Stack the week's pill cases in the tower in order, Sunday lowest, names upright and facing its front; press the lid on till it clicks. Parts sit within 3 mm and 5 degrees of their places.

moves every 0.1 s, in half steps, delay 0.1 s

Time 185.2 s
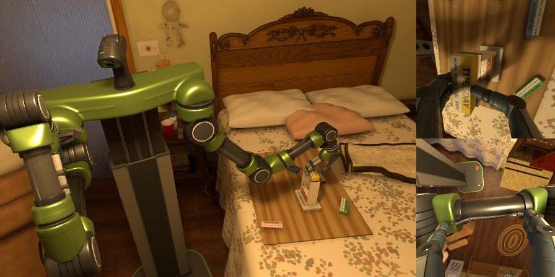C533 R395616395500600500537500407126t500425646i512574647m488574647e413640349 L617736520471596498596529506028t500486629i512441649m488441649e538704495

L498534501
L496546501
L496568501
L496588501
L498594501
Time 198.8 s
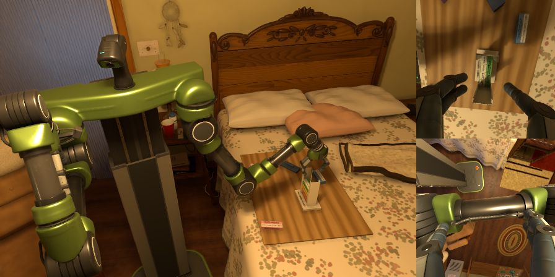C533 R395616395500600500537500407126t500425646i512574647m488574647e413640349 L609728519496600508600503507063t500541645i512460647m488460647e522715491

hold
hold
hold
L498498501
Lt500483500i500483499m500483499
Lt500484501i500485500m500485500
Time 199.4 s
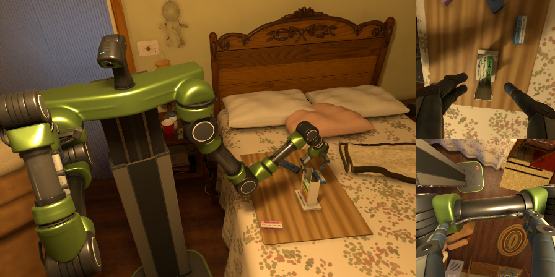C533 R395616395500600500537500407126t500425646i512574647m488574647e413640349 L609727519496600508600504507063t500538646i512458647m488458647e523715491

Lt500477496i500487500m500487500
Lt500478494i500492500m500492500
Lt500479493i500493500m500493500
Lt500482494i500493500m500493500
Lt500484495i500494500m500494500
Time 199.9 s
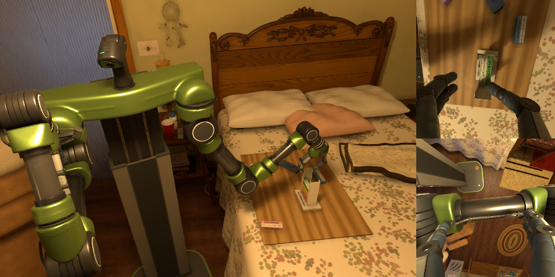C533 R395616395500600500537500407126t500425646i512574647m488574647e413640349 L609727519496600508600503507048t500505639i512440647m488440647e523715491

Lt500485494i500494500m500494500
Lt500486494i500494500m500494500
Li500494500m500494500
Li500494500m500494500
Li500494499m500494499
